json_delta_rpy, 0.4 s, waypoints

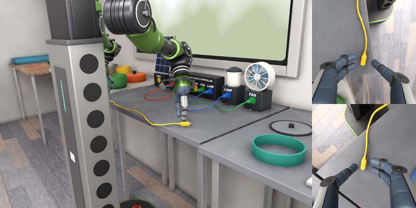R 190 -212 43, 0 1 -100, 54 84 1, 29, tips 0 -23 145, 12 23 146, -12 22 146. L 154 405 44, 0 0 -100, -97 26 0, 33, tips 0 26 146, 12 -25 147, -12 -25 146. Base. Camera -437 -927 371, 55 78 -28, 81 -59 -5

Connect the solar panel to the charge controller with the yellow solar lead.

{"right": {"position": {"x": 0.8, "y": -0.7, "z": -10.8}, "rotation": {"roll": 0.0, "pitch": 0.0, "yaw": 0.5}, "grip": 0.21, "thumb": {"thumb_x": 0.0, "thumb_y": 2.4, "thumb_z": 0.0}, "index": {"index_x": 0.0, "index_y": -1.9, "index_z": 0.0}, "middle": {"middle_x": 0.0, "middle_y": -2.4, "middle_z": 0.0}}, "left": {"position": {"x": 0.1, "y": 1.6, "z": -10.2}, "rotation": {"roll": 0.1, "pitch": 0.1, "yaw": -3.2}, "grip": 0.19, "thumb": {"thumb_x": 0.0, "thumb_y": -5.7, "thumb_z": -1.0}, "index": {"index_x": 0.0, "index_y": 5.0, "index_z": -0.5}, "middle": {"middle_x": 0.0, "middle_y": 4.0, "middle_z": -0.5}}, "base": {"forward": 0.2, "left": 0.0, "turn_left": 0.0}}
